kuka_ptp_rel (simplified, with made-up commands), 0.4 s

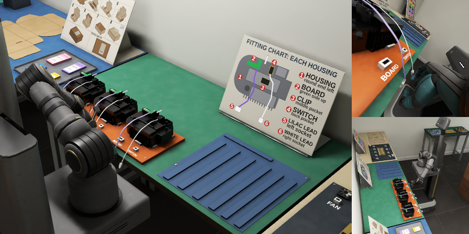R joints -94 60 -38 97 7 63 151, 298 263 -12, 20 -4 -98, 2 -100 4, 15, tips 14 20 91, 14 58 92, 6 36 62. Torso joints 551. Base. Camera -512 -936 1079, 57 61 -55, 73 -69 -1

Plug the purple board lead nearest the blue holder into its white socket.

PTP_REL {A1 1.57, A2 1.55, A3 0.24, A4 -1.70, A5 0.08, A6 -0.31, A7 -0.61}
GRIP(15.6)
